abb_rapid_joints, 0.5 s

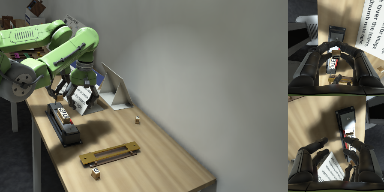R joints -19 -35 70 72 129 137 -9, 395 -83 124, 0 1 -100, -92 39 1, 39, tips 18 -28 147, 18 28 147, -18 28 146, -18 -28 147. L joints -27 -38 71 74 129 135 -27, 365 53 115, 0 1 -100, 100 -6 0, 0, tips 18 7 146, 18 -6 146, -18 -17 146, -18 20 146. Torso joints 785. Base. Camera -80 -794 600, 69 59 -43, 70 -69 18
T_ROB_R: MoveAbsJ [-19.5,-34.6,70.3,72.0,128.6,137.4,-9.1], vmax, fine, tool0;
T_ROB_R: g_MoveTo 39.2;
T_ROB_R: Set_thumb [18.4,-27.5,146.7];
T_ROB_R: Set_index [18.4,27.7,146.6];
T_ROB_R: Set_middle [-18.4,28.0,146.3];
T_ROB_R: Set_ring [-18.4,-28.0,146.7];
T_ROB_L: MoveAbsJ [-27.3,-38.3,70.8,73.5,129.1,134.9,-26.8], vmax, fine, tool0;
T_ROB_L: g_MoveTo 0.0;
T_ROB_L: Set_thumb [18.4,6.7,146.1];
T_ROB_L: Set_index [18.4,-6.3,146.2];
T_ROB_L: Set_middle [-18.4,-17.3,146.3];
T_ROB_L: Set_ring [-18.4,19.7,146.2];
Set_torso [785.5];
Set_base [0.0,0.0,0.0];

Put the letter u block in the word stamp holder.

T_ROB_R: MoveAbsJ [0.8,-29.4,70.5,67.0,127.9,138.0,-14.3], vmax, fine, tool0;
T_ROB_R: Set_thumb [18.4,-27.6,146.7];
T_ROB_R: Set_index [18.4,27.8,146.6];
T_ROB_R: Set_middle [-18.4,28.2,146.2];
T_ROB_R: Set_ring [-18.4,-28.4,146.7];
T_ROB_L: MoveAbsJ [-30.1,-35.5,65.8,71.0,135.2,126.7,-25.4], vmax, fine, tool0;
T_ROB_L: Set_thumb [18.4,4.5,145.1];
T_ROB_L: Set_index [18.4,-3.2,144.3];
T_ROB_L: Set_middle [-18.4,-13.4,145.2];
T_ROB_L: Set_ring [-18.4,16.0,145.2];
Set_torso [786.5];
Set_base [0.1,0.1,0.0];
